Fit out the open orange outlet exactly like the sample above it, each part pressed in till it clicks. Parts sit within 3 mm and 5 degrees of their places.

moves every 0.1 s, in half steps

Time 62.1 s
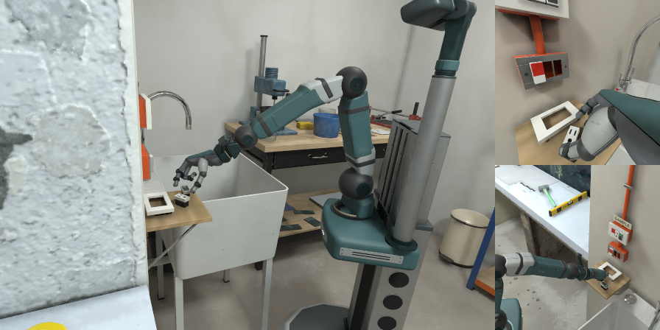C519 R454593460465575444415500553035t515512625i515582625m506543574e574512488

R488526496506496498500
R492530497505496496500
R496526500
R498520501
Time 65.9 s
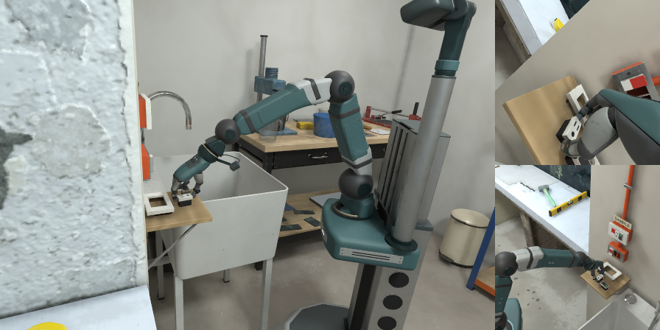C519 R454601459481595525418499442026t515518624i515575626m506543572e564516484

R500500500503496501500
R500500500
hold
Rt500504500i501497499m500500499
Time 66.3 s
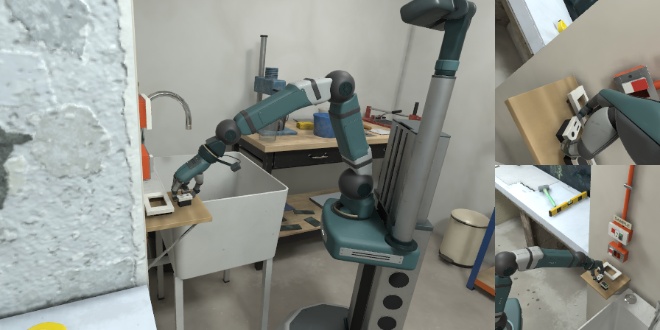C519 R454601459480595526419499441026t515518624i515575626m506543572e565515484

Rt500508499i501493498m500500498
R500498500t501511498i502490498m500500497
R500482500i501490498m500500497
R500464500498500505500m500500497
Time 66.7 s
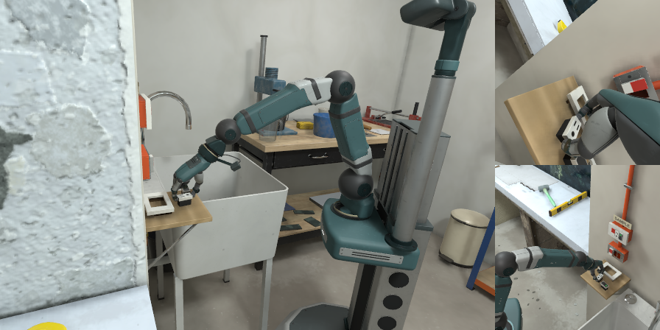C519 R454599459480595526419499441024t515520624i516574625m507543569e565515484

R498456501492504518500m500500497
R498456501486508529500m500500497
R499464503480510540500t501510499m500500497
R496472501475510546500
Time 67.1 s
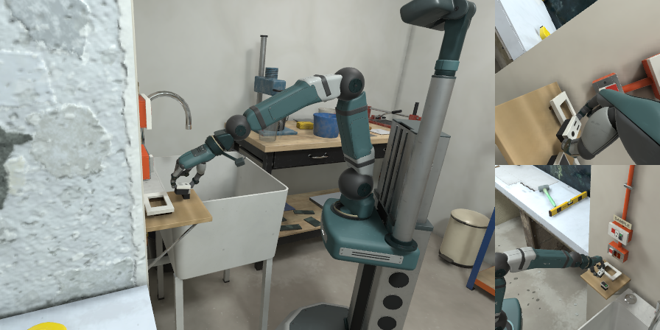C519 R453591459466592519419482445024t515520624i515574625m507543566e573513486

R496474501474508549500m500501498
R494476502474506549500
R494476502474506549500
R494478500474504549500
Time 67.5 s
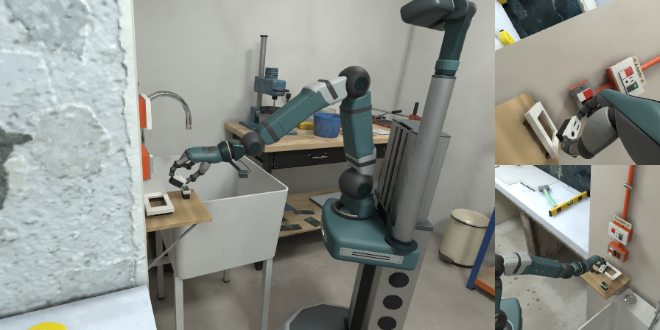C519 R451584458432573505432440458025t515520624i515574625m507544564e576512487

R494478500472502550500
R494478500472502550500
R491480499472500550500
R491482499472498550500
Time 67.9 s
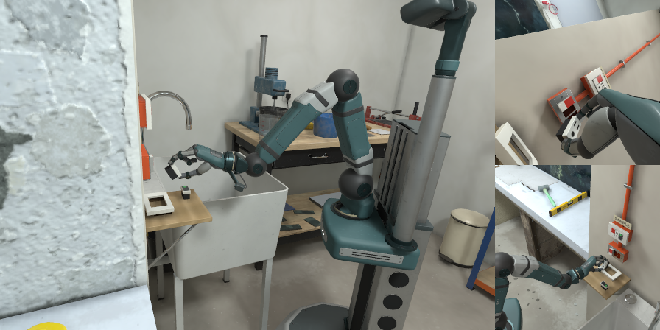C519 R449578458410544494459412474025t515520624i515574625m507544564e566515485

R488482498474496549500
R487480499476496548500
R483484496478494543500
R477488492482494537500
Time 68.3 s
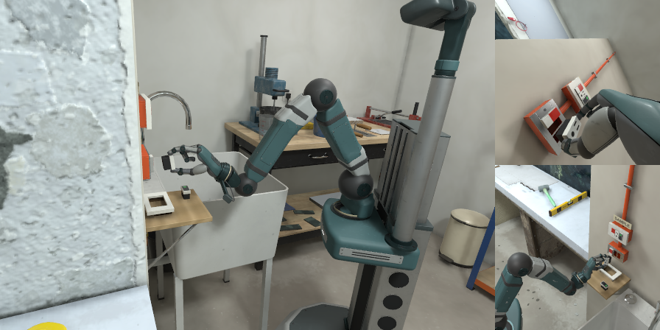C519 R446572457401509486492401490025t515520624i515574625m507544564e550523482

R472494490490496523500
R471498488496498510500
R484498491
hold
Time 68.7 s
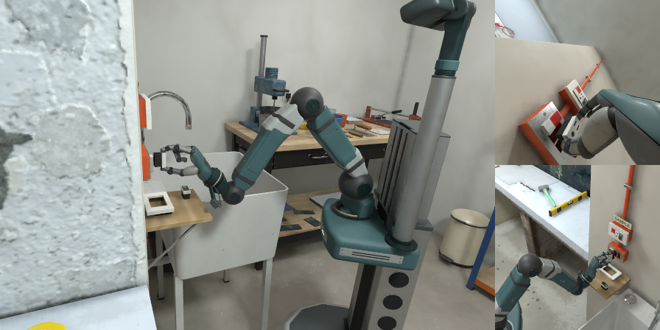C519 R441571455401497483503400495025t515520624i515574625m507544564e542529480

hold
hold
R493500499499498496500
R485498495497496493500
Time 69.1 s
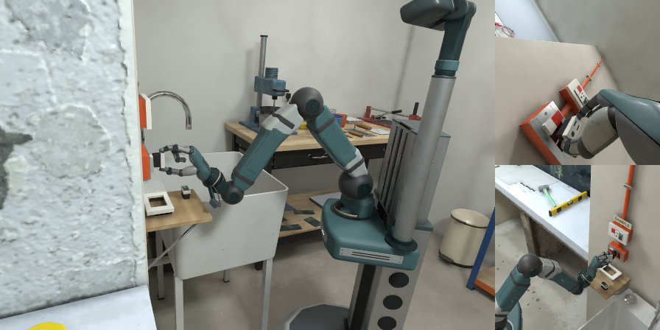C519 R440571455402499482502400496025t515520624i515574625m507544564e542529480

R484498493
R487500494
R487500494
R486500493
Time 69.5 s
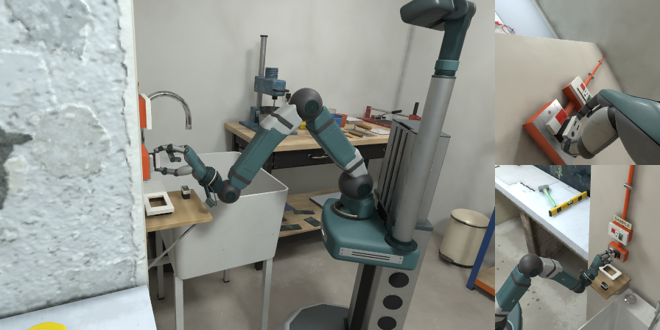C519 R437571454402500482500400496025t515520624i515574625m507544564e541529480

R486500493499498498500
R486500493
R491500493
R493500494
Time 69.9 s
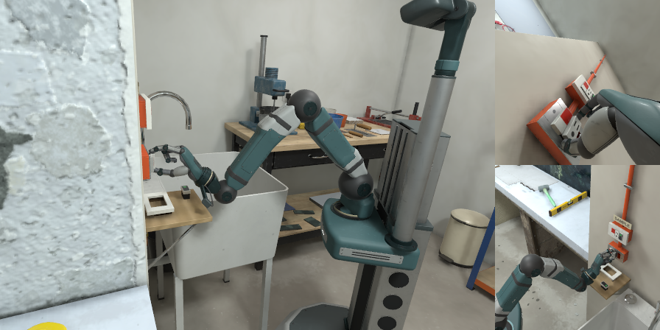C519 R434571452402501481500400496025t515519624i515574625m507544564e540530479

hold
R497500499
hold
hold
Rt501508499i500493499m500500499
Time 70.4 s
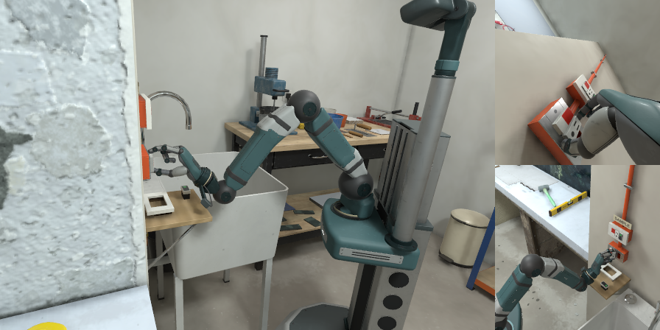C519 R434571452402501481500400496025t515519624i515574625m507544564e540531479

Rt500503500i500498500
Rt500499500i500501500m500500501
Rt500497500i500503500m500500501
Rt500495500i500505500
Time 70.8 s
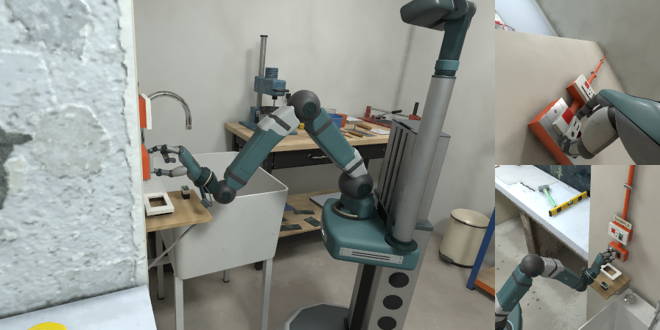C519 R434571452402501481500400496027t515518625i515575625m507544564e540531479

Rt500493500i500507500m500499504
Rt500495500m500499507
Ri500502500m500499507
R503500501m500500506
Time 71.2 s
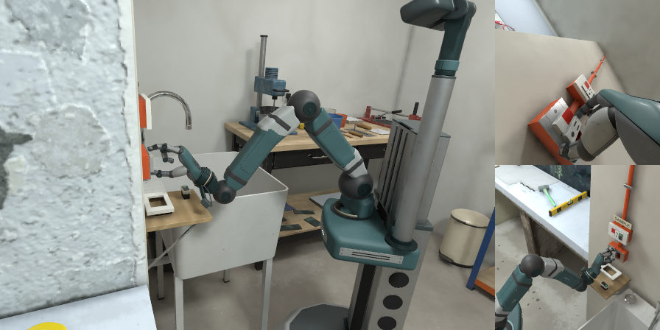C519 R434571452402501481500400496035t515512625i515582625m507543569e540531479

R513500506m500500504
R522498511
R522492511t500501500
R516484507
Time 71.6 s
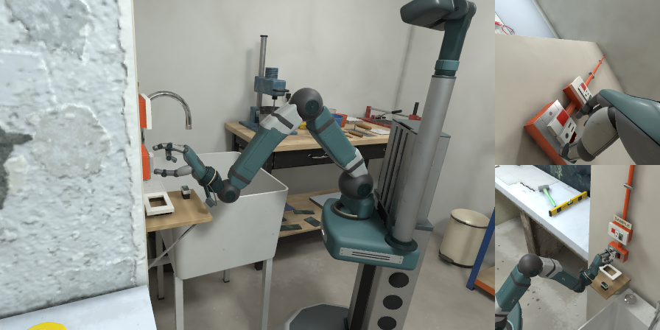C519 R437571453402501481500400497036t515512625i515581625m507543574e542529480

R509474501
R504464499
R497468497
R491476495
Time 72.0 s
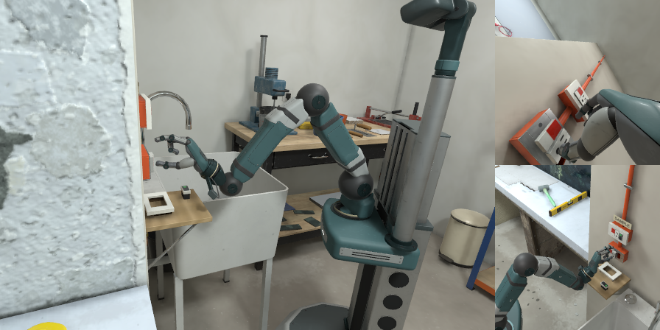C519 R438564453402501481500400497035t515512625i515581625m507543574e546526481

R483488490
R478496487
R476500488500500500500
R470502488t502501500
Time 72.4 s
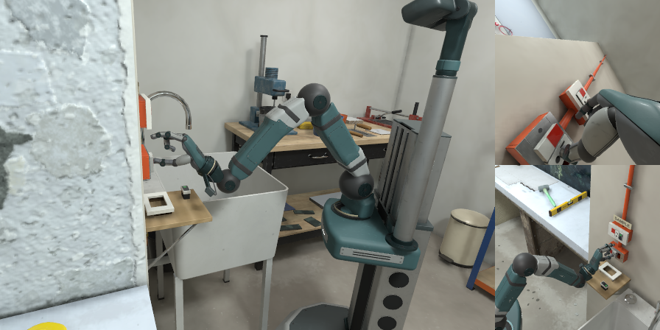C519 R436562451402502480499400496036t512511624i515581625m507543574e546526480

R470504490499500503500
R471506492t505502501
Rt505503501
Rt506503501
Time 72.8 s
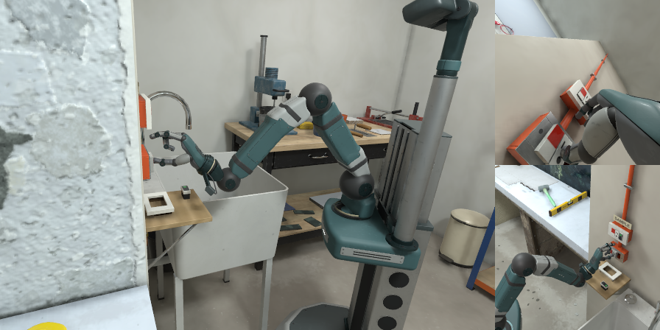C519 R436562451402504480497400496036t512511623i515581625m507543574e547525480

R474506493t505507501i500495500
R489506500t504510501
R506506510498502505500t503506501i500495500
R529508523500502496500i500496500
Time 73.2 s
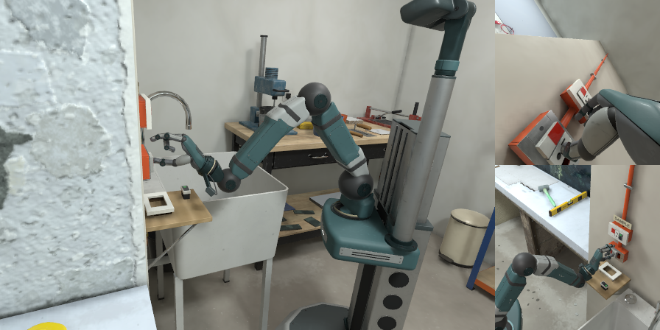C519 R436563452402504481497400496028t514517624i515577625m507543574e547525481

R547514533506504483500t501503500i500496500
R543524537510506466500t500503500
R527534535513506452500t500502500
R520538533515506447500t501506499i501494499m500500499
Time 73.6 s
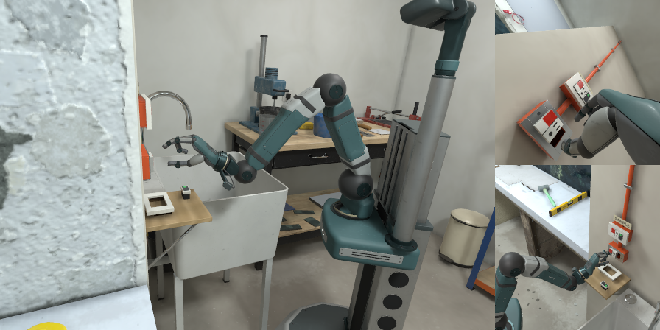C519 R444569459405528485473404490024t515520624i515573625m507543574e561517485

R520538533517506446500t500501500i500499500m500500501
R517538532515506445500t500505499i500495499m500500499
R517536532515506445500t500499501i500502501m500500501
R516538535515506445500t500499500
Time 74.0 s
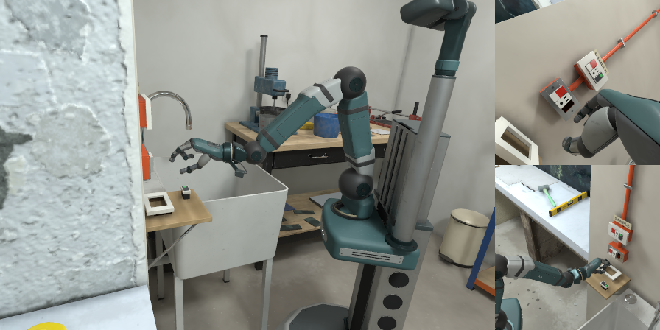C519 R448578465421561493441421483019t515523624i515570625m507543574e575512488

R515538533513504445500i500503501
R514536529510504451500
R510530526509504458500
R507522519506502467500
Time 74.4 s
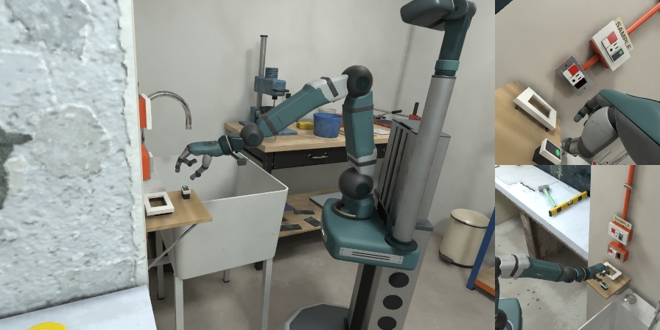C519 R453587473452587502414453480022t515521624i515572626m507543574e579511489

R504516511504502479500
R503508507502500488500
hold
R499500503500500500500
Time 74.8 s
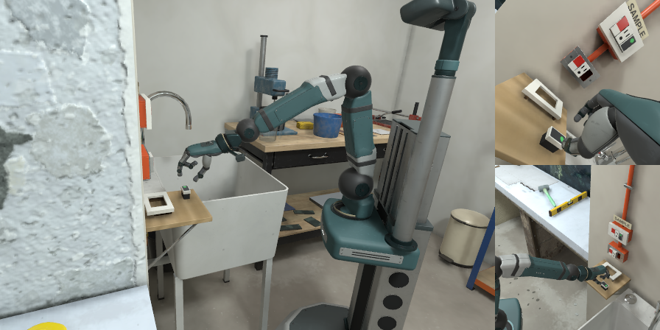C519 R454590474461592504410463480022t515521624i515572626m507543574e578511490

hold
hold
R497504499501500493500
R495508498502500484500
R493512499502500478500
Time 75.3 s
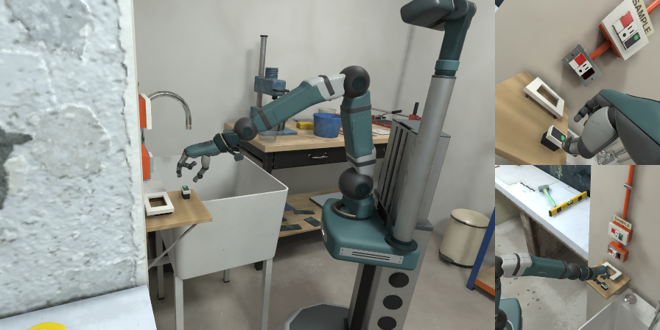C519 R454590474464593505408466479022t515521624i515572626m507543574e576512489

R493512499503500475500
R490514497502500473500
R490516497502500473500
R490514497504500473500
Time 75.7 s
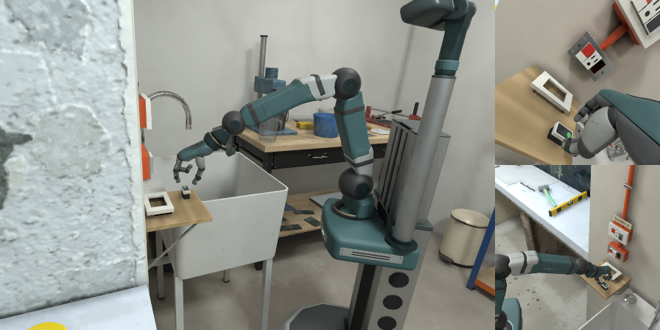C519 R453594474483598506403484479022t515521624i515572626m507543574e569514489

R493514499505500474500
R493518499504500477500
R493520499503500480500
R496522500502500482500
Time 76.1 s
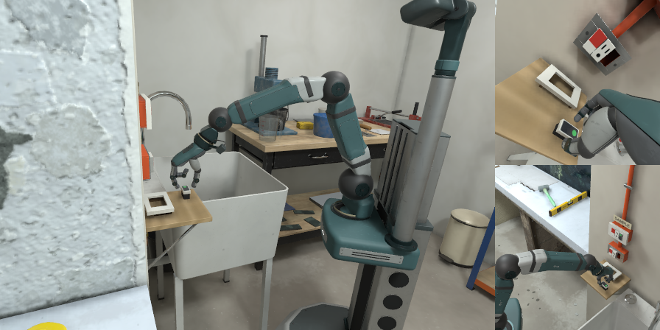C519 R452598473503600509402505478022t515521624i515572626m507543574e561517488

R498520501501500487500
R500510500
hold
hold
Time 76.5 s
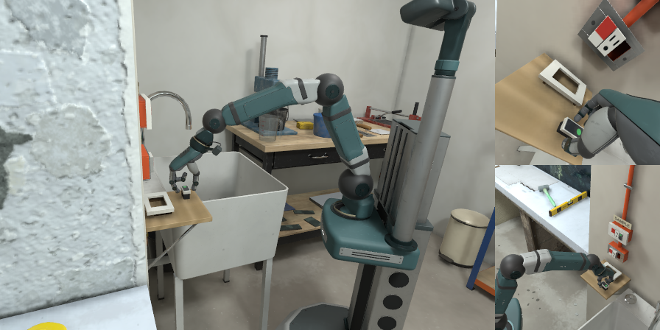C519 R452601473509599509403511479022t515521624i515572626m507543574e558518487

hold
Rt500505500i500494500
hold
Ri500494500
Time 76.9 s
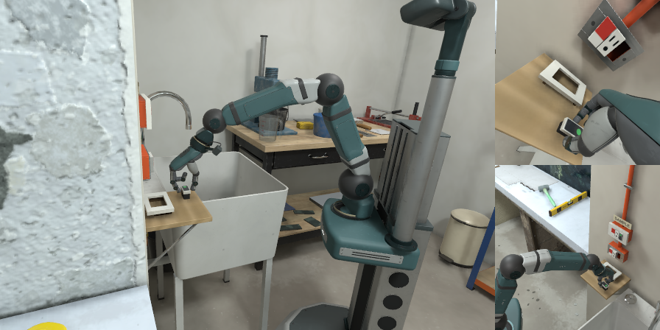C519 R452601473509599509403511479016t515525624i515568626m507543574e558518487

Rt500504500i500494500
Rt500503500i500494500
Rt500503500i500494500
Rt499500500i500498499
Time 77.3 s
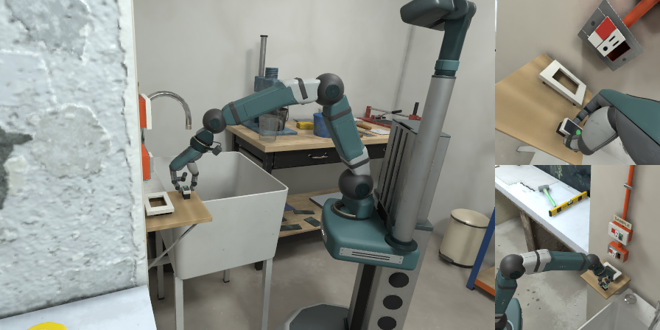C519 R452600473509599509403511479011t515527624i515563626m507543574e558518487

Rt500502500i500497499m500500498
R500500500502498499500
R499500498506490500500t500505499i500496499m500500497
R499502498512480502500
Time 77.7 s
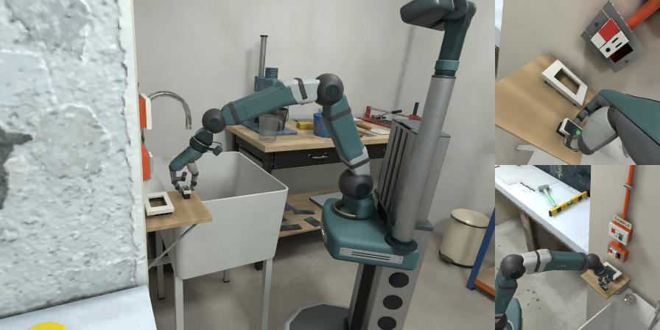C519 R451601473509599513404512474011t515527624i515563626m507543572e557518487

R501502497515472505500
R503500497517468506500
R502502495517468506500
R502502495518468508500
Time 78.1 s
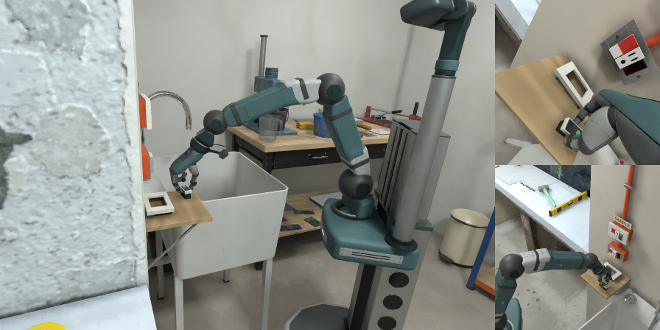C519 R451601473500596526412512454011t515527624i515563626m507543571e558518487

R505502496517468510500
R506502498517470510500
R506502498518470512500
R504502499519470514500
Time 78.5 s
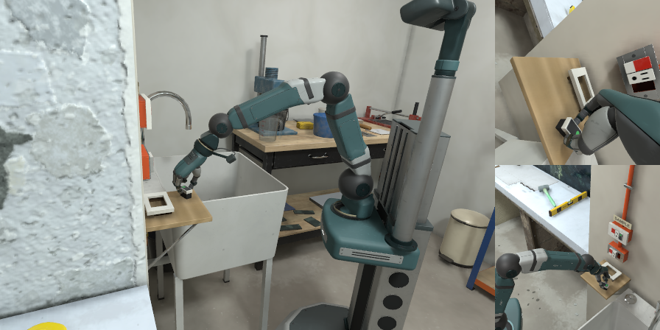C519 R452601473486592536423513438011t515527624i515563626m507543571e561517486

R506502498517472517500
R506504498517472517500
R506504498518474519500
R506504498517474521500
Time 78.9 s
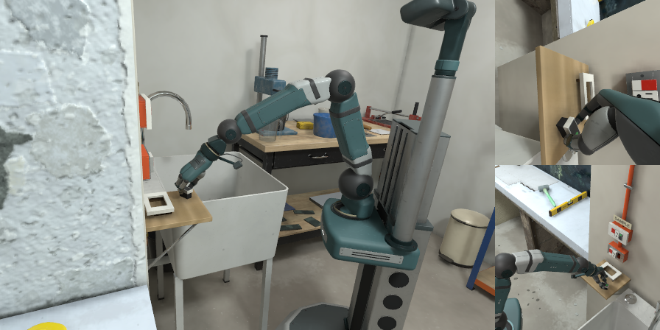C519 R452601473466583543436513425011t515527624i515562626m507543571e565515487

R506504500516478519500
R504504500513482516500
R502502499508490510500
hold
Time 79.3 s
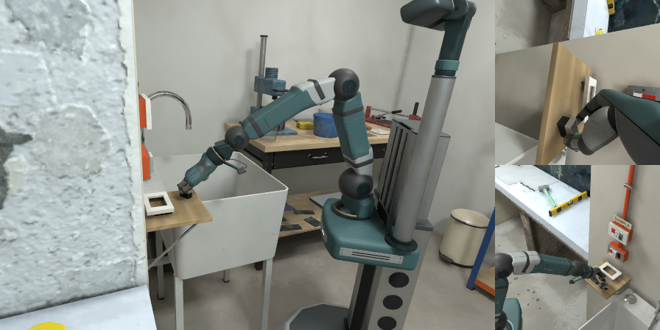C519 R453601473451574546444514418010t515528624i515562626m507543571e568514487

hold
Rt500502500i500497500m500500499
Rt500501500i500499500
Rt500499500i500501500m500500501
Rt500497500i500503500m500500501
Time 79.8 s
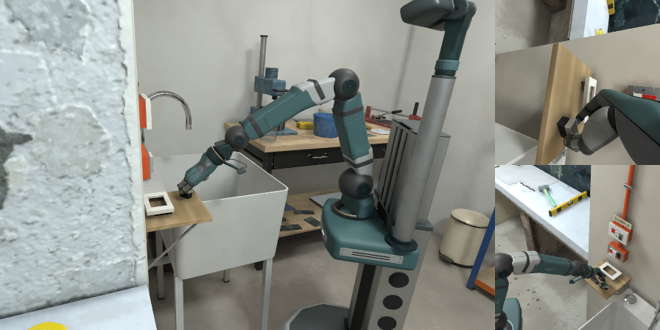C519 R452601473451574546444514418012t515526625i515563626m507543571e568514487

Rt500495500i500505500
Rt500484499i500519499m500500501
Rt500487500i500517500m500500502
Rt500491500
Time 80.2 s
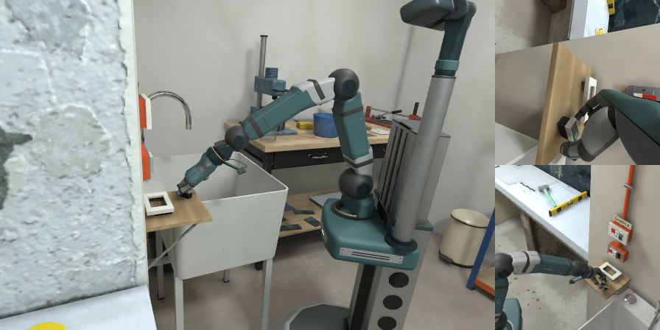C519 R452601473451574546444514418031t515515624i515578626m507543573e568514487

Ri500504500
hold
R500496500
R500480500
R501464502496502501500
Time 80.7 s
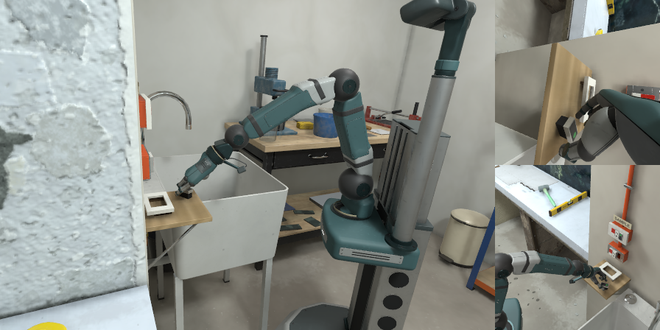C519 R452600473451574546444514418036t515512625i515582626m507543574e569514487

R499460503482518498500
R498466505467534494500
R499480507456544492500
R499490507450552492500
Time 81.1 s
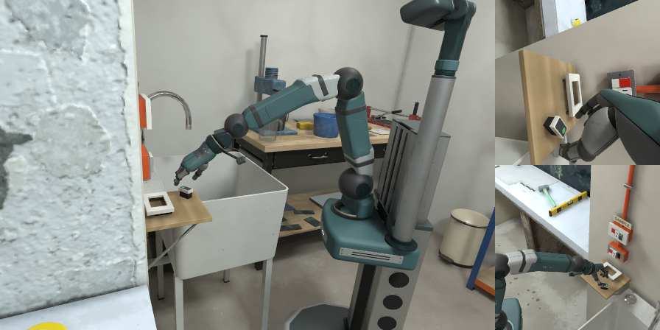C519 R453593473460582540431502428036t515512625i515582626m507543574e572513488

R499494507445554492500
R499496509445556492500
R500496511445556492500
R502496510446556494500
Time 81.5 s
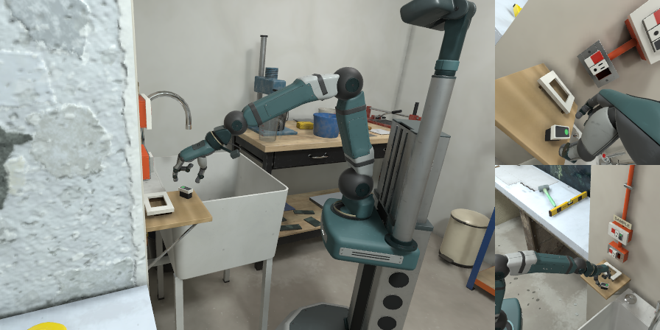C519 R453592474479597512406483471036t515512625i515582626m507543574e572513489

R502498510444556494500
R503498512444556494500
R503498512447554495500
R504500511447554495500
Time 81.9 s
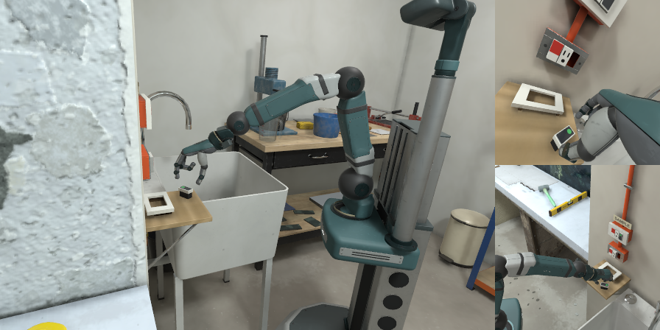C519 R454592475481596479403484518036t515512625i515582626m507543574e573512490

R504500509451548496500
R504502509458540497500
R503500507470530499500
R503500503478520500500
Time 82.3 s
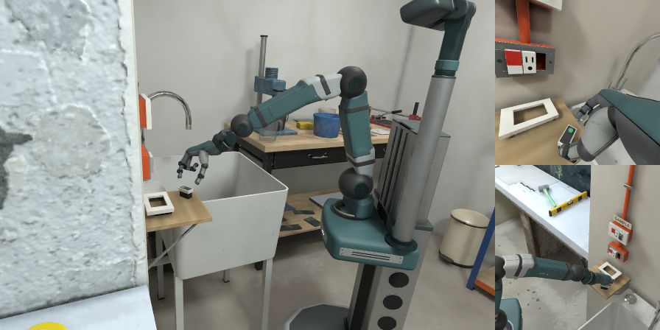C519 R454592475473587459413496548036t515512625i515582626m507543574e575512490

R501500502488510498500
hold
R501500502500500500500
hold
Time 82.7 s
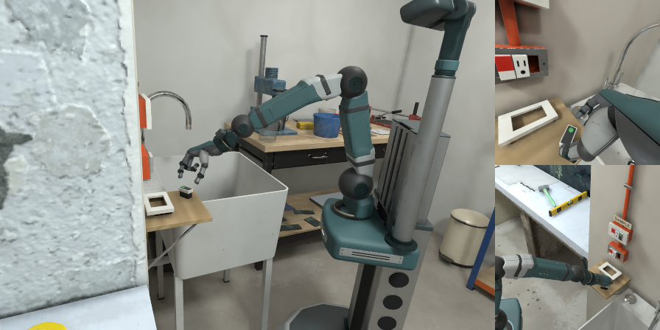C519 R454592475471584454416500554036t515512625i515582626m507543574e575512490

R500500500
R498502501
R495510498
R492520497
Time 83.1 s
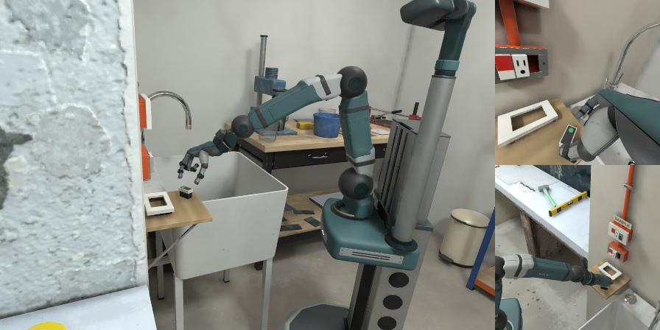C519 R454593475470584454416500554036t515512625i515582626m507543574e575512490

R490528496
R492530497
R497526497
R499520498
